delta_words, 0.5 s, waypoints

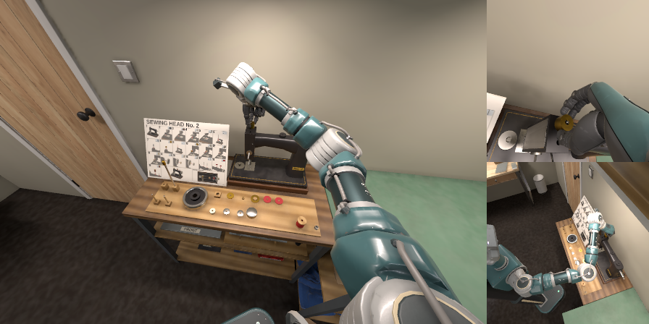R 32 353 604, 1 100 0, 46 0 89, 24, tips 13 26 124, 24 65 125, 6 66 125, -10 42 56, -22 41 51. Base. Head -21 44. Camera 653, 0 69 72, 100 0 0

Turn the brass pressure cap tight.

R near 2 ccw 56 tipleft 1 open 7t501498500i500505500m500503500r500499505l500498505 B500500500
